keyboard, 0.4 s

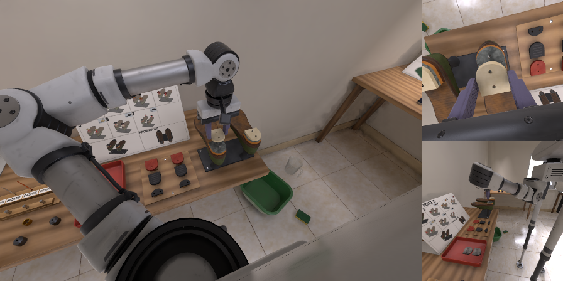R 19 387 360, 0 100 0, -94 -1 -35, 46. Base. Camera 608, 0 76 65, 100 0 0

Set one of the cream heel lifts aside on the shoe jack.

> a25 f21 w66 x7
